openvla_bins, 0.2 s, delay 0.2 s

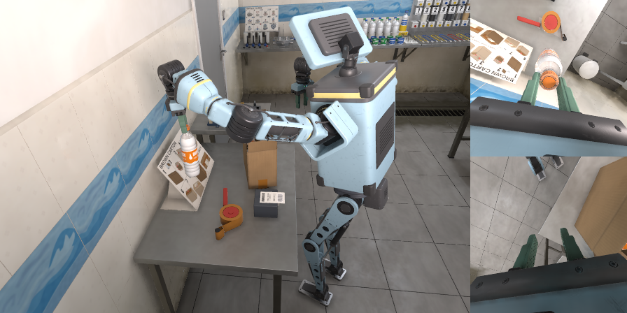R 350 -273 1588, 9 84 54, -83 36 -43, 42. L -189 -110 1127, 12 83 54, 7 54 -84, 30. Base. Camera 1044, -7 -83 -56

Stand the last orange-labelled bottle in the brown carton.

128 128 128 128 128 128 97 148 104 151 128 128 128 53 128 128 128
